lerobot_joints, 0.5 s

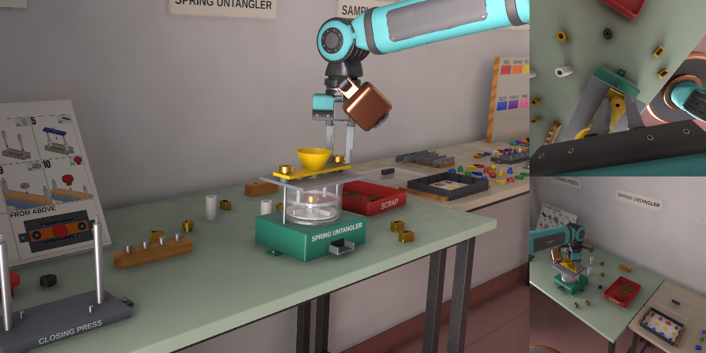R joints -7 -10 114 0 76 -124, 541 57 166, 0 0 -100, -75 -66 0, 24. Camera -207 982 396, 70 -68 -23, -69 -72 2
{"j1.pos": -6.7, "j2.pos": -10.4, "j3.pos": 113.7, "j4.pos": 0.1, "j5.pos": 76.4, "j6.pos": -124.3, "grip.pos": 22}

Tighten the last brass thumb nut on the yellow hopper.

{"j1.pos": -6.6, "j2.pos": -10.3, "j3.pos": 113.6, "j4.pos": 0.2, "j5.pos": 76.8, "j6.pos": -48.8, "grip.pos": 15}
